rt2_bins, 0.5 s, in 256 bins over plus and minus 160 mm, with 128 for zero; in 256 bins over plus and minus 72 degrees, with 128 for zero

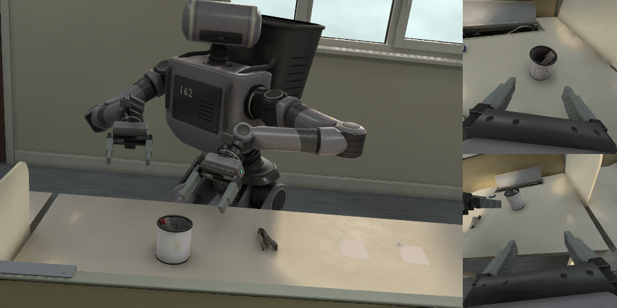R 485 103 106, 55 69 -47, 77 -63 -1, 94. L 492 406 99, 79 20 -58, 24 -97 -1, 94. Camera 1315 1185 612, -72 -62 -33, -68 73 10

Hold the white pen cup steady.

0 128 128 128 128 128 128 0 126 128 130 128 128 128 0
